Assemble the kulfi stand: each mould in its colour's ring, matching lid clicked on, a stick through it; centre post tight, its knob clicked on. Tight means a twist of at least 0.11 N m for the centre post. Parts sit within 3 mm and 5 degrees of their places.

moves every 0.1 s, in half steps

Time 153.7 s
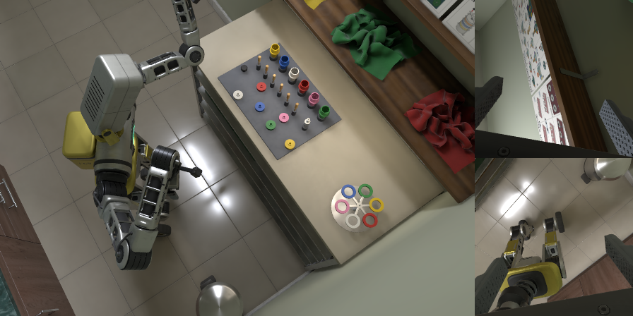C571 R449799332500600500503500400110e427774270 L493743499592465484537567564110e455821467

L454466521396542479500e534442422
L454476552393540484500e520438440
L459490567393540486500e509438459
L467502569397542488500e503436464
L477512564399544490500e499434464
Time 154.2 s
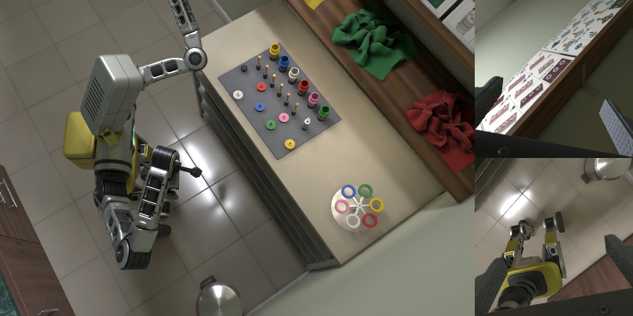C571 R449799332500600500503500400110e427774271 L482739512580440499556576466110e460804452

L488520554401546489500e494436468
L498526546404548488500e489436468
L510530534409552489500e486436470
L518530520411554488500e483440471
L525530508415554490500e481444470
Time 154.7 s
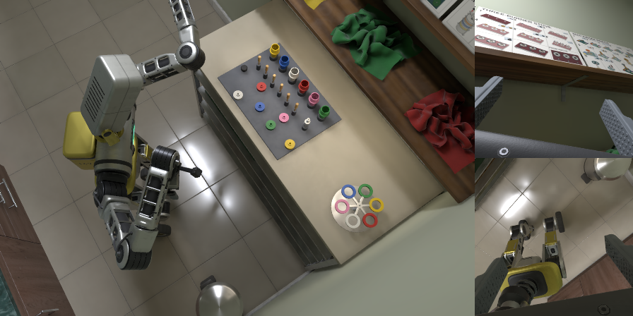C571 R449799332500600500503500400110e427774271 L483745522577438516527508404110e457787443

L532530498417554489500e478446470
L534530490422552490500e477448472
L535528484424550491500e475450473
L536528480424548494500e471450475
L537528474426546495500e468452476
